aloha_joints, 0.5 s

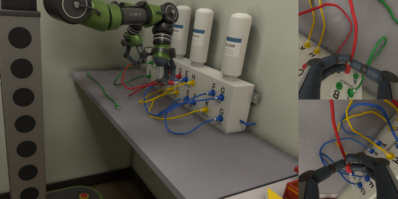R joints -11 -19 112 -21 -109 -30, 350 -213 145, 32 3 -95, 72 64 26, 3, tips 0 -13 128, 12 4 131, -12 11 131. L joints -25 -9 102 -23 -111 -40, 386 120 133, 20 -13 -97, -44 87 -21, 3, tips 0 12 128, 12 -4 131, -12 -11 131. Torso joints 821. Base. Camera -188 -1060 436, 46 82 -34, 89 -46 9
[-0.429, -0.159, 1.774, -0.400, -1.931, -0.703, 0.02, 0.000, 0.012, 0.128, 0.012, -0.004, 0.131, -0.012, -0.011, 0.131, -0.186, -0.340, 1.957, -0.370, -1.908, -0.519, 0.03, 0.000, -0.013, 0.128, 0.012, 0.004, 0.131, -0.012, 0.011, 0.131, 0.821, 0.000, 0.000, 0.000]

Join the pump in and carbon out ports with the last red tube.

[-0.441, 0.021, 1.423, -0.611, -1.751, -0.938, 0.00, 0.000, 0.007, 0.125, 0.012, 0.001, 0.128, -0.012, -0.006, 0.128, -0.416, -0.244, 1.889, -0.373, -1.931, -0.493, 0.00, 0.000, -0.008, 0.126, 0.012, -0.002, 0.127, -0.012, 0.006, 0.128, 0.821, 0.000, 0.000, 0.000]
